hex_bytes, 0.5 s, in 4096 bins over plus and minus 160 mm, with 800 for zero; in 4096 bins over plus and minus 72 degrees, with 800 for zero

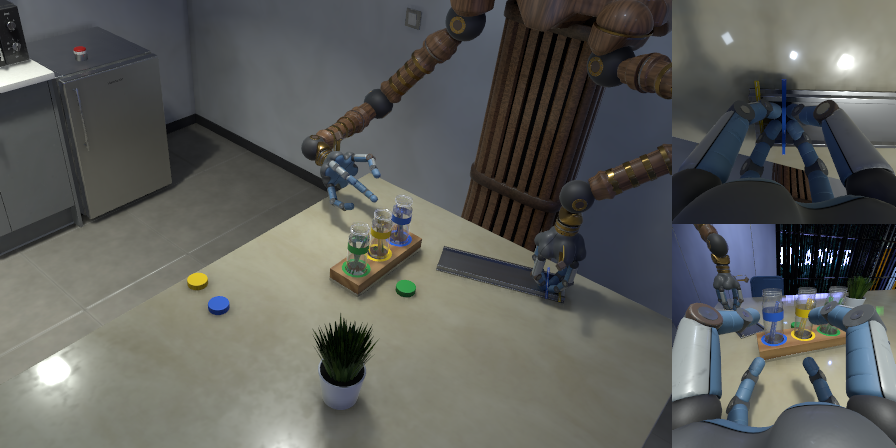R 135 994 1566, 53 0 -85, -60 70 -38, 97, tips 0 -58 179, 59 0 179, 0 58 179, -59 -1 179. L 643 1100 1304, 0 100 0, -89 0 -46, 16, tips 0 18 179, 18 0 179, 0 -18 179, -18 0 179. Base. Camera 1123, 3 58 81, 100 -6 0

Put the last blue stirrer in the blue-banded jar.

8007FF8028008008008008008008008008008008008008008008008008007FA815800800800FFF8007997C477A80B7AB7FE8947AA88D8017A9800800800
